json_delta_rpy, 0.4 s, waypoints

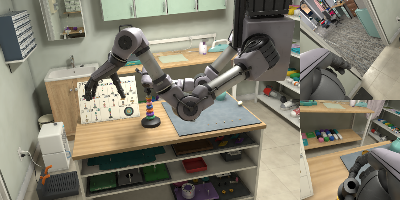R 605 -320 241, 38 -14 -92, -45 -89 -5, 12, tips 14 28 107, 22 63 109, 5 45 62, -12 43 55, -28 40 51. L 592 425 535, 0 0 -100, -100 0 0, 96, tips 15 12 123, 26 -105 124, 5 -106 125, -16 -106 122, -40 -102 103. Base. Camera 254 1270 901, 19 -89 -41, -98 -18 -8

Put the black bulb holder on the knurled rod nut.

{"right": {"position": {"x": -0.7, "y": -0.8, "z": 0.1}, "rotation": {"roll": -0.5, "pitch": 0.3, "yaw": -29.6}, "grip": 0.13, "thumb": {"thumb_x": -0.2, "thumb_y": -1.7, "thumb_z": 0.0}, "index": {"index_x": 0.0, "index_y": 0.5, "index_z": -0.8}, "middle": {"middle_x": 0.0, "middle_y": 0.0, "middle_z": -0.1}, "ring": {"ring_x": 0.1, "ring_y": 0.0, "ring_z": -0.1}, "little": {"little_x": 0.3, "little_y": -0.4, "little_z": 0.4}}, "left": {"position": {"x": 0.2, "y": -0.1, "z": 0.0}, "rotation": {"roll": -0.1, "pitch": 0.0, "yaw": 0.0}}}
